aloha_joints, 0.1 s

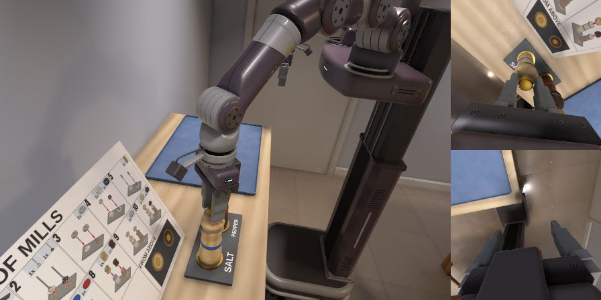R joints 7 10 47 125 -9 -2 2, 266 -211 1064, 0 0 -100, 0 -100 0, 94. L joints 50 70 9 52 0 48 168, 409 599 1016, 0 0 -100, 61 -79 0, 33. Torso joints 923. Base. Camera 346 1034 1431, 9 -85 -52, -98 -16 8
[0.867, 1.221, 0.163, 0.916, 0.003, 0.839, 2.928, 0.35, 0.118, 0.177, 0.820, 2.177, -0.151, -0.031, 0.032, 1.00, 0.923, 0.000, 0.000, 0.000]

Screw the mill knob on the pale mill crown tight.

[0.867, 1.219, 0.165, 0.919, 0.003, 0.838, 2.927, 0.00, 0.118, 0.176, 0.821, 2.177, -0.151, -0.032, 0.032, 1.00, 0.923, 0.000, 0.000, 0.000]
